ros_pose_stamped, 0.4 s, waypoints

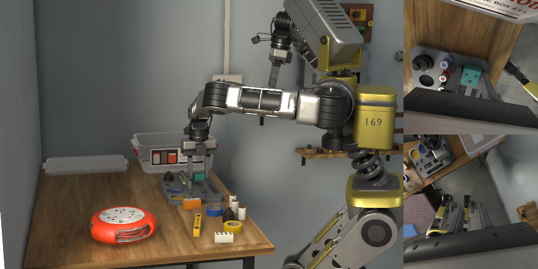R 269 -181 323, 16 5 -99, 26 -96 -1, 30. L 478 -19 29, -1 0 -100, -87 -49 1, 42. Base. Camera -58 1747 594, 28 -93 -23, -96 -29 1
right_pose: {position: {x: 0.2692, y: -0.1814, z: 0.3229}, orientation: {x: -0.988, y: -0.132, z: -0.083, w: 0.014}}
right_gripper: {position: 0.0299}
left_pose: {position: {x: 0.4778, y: -0.0192, z: 0.0295}, orientation: {x: 0.862, y: -0.507, z: -0.002, w: 0.002}}
left_gripper: {position: 0.0423}
base: {forward: 0.0000, left: 0.0000, turn_left: 0.000}

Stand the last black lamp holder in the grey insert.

left_pose: {position: {x: 0.4655, y: 0.0033, z: 0.0689}, orientation: {x: 0.855, y: -0.518, z: -0.003, w: 0.001}}
base: {forward: -0.0002, left: 0.0000, turn_left: 0.000}
